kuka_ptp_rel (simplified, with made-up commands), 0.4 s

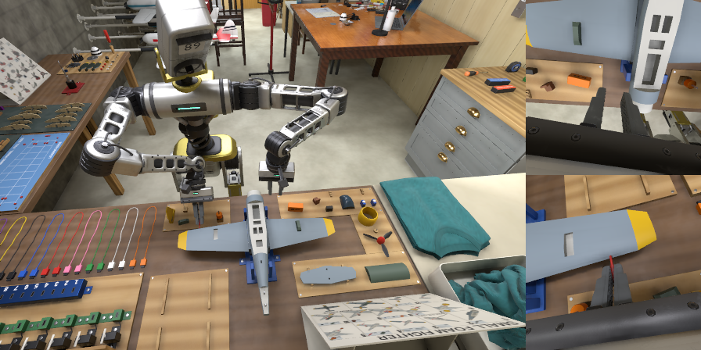R joints 94 3 -125 121 40 -84 134, 372 -6 65, 65 -1 -76, -2 -100 0, 5. L joints 104 69 -104 123 94 -87 44, 359 271 178, 0 0 -100, -18 -98 0, 24. Torso joints 476. Base. Camera 913 159 851, -68 8 -72, 12 99 0

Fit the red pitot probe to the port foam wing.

R: PTP_REL {A1 0.10, A2 0.40, A3 -0.03, A4 -0.25, A5 -0.09, A6 0.45, A7 -0.46}
R: GRIP(4.7)
